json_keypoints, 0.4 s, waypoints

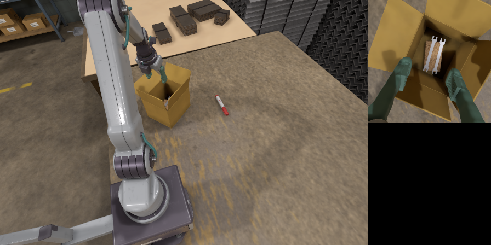R 456 -122 238, 27 -11 -96, -63 -77 -9, 55. Camera -170 -102 741, 58 -10 -81, -28 -96 -9
{"arm": {"points": [423.4, -108.6, 353.1, 479.7, -92.9, 241.9, 432.9, -150.6, 235.1]}}

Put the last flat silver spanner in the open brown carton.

{"arm": {"points": [400.6, -103.9, 393.5, 483.0, -72.6, 292.4, 409.9, -165.7, 274.9]}}
